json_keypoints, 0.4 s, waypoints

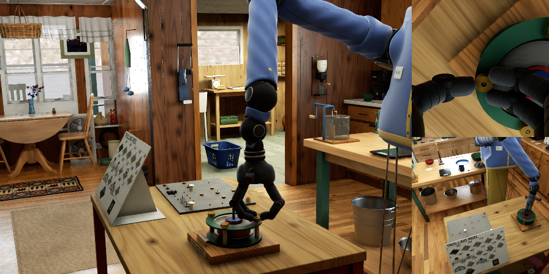R 695 148 935, -4 3 -100, 86 -51 -5, 13, tips 0 -17 158, 15 19 160, -15 18 160. Base. Camera 1013 1394 1396, -13 -98 -17, -99 14 -3
{"arm": {"points": [699.8, 144.4, 1054.9, 680.9, 156.5, 935.8, 709.5, 139.5, 934.2], "thumb": [0.0, -17.2, 157.9], "index": [15.2, 19.1, 159.7], "middle": [-15.2, 18.1, 160.4]}, "base": [0.0, 0.0, 0.000]}

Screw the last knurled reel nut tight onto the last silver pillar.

{"arm": {"points": [695.8, 143.0, 1054.4, 691.4, 162.4, 935.3, 697.3, 135.6, 933.9], "thumb": [0.0, -15.4, 156.9], "index": [15.2, 16.3, 158.8], "middle": [-15.2, 12.6, 158.4]}, "base": [0.0, 0.1, 0.000]}
